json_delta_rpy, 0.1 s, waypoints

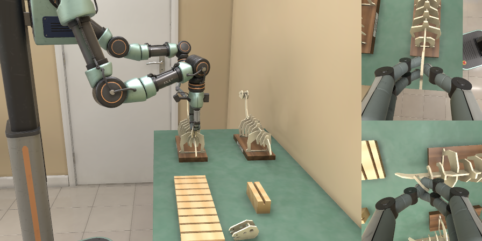R 479 -275 164, 5 11 -99, 34 93 12, 0, tips 0 -3 144, 12 6 146, -12 2 144. L 601 57 199, -11 -49 -87, -94 33 -6, 0, tips 0 9 144, 12 -7 146, -12 -6 146. Base. Camera -60 -1332 568, 39 87 -30, 91 -41 1

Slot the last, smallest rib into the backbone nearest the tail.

{"right": {"position": {"x": -1.2, "y": 0.0, "z": -11.0}, "rotation": {"roll": 0.3, "pitch": 0.5, "yaw": 0.0}, "thumb": {"thumb_x": 0.0, "thumb_y": 14.8, "thumb_z": -8.0}, "index": {"index_x": 0.0, "index_y": -17.0, "index_z": -9.0}, "middle": {"middle_x": 0.0, "middle_y": -9.7, "middle_z": -4.9}}, "left": {"position": {"x": -0.2, "y": -1.1, "z": 0.3}, "rotation": {"roll": -0.2, "pitch": 0.5, "yaw": 0.5}, "grip": 0.01, "thumb": {"thumb_x": 0.0, "thumb_y": -19.3, "thumb_z": -9.6}, "index": {"index_x": 0.0, "index_y": 16.0, "index_z": -8.0}, "middle": {"middle_x": 0.0, "middle_y": 14.9, "middle_z": -7.0}}, "base": {"forward": 0.2, "left": 0.0, "turn_left": 0.0}}
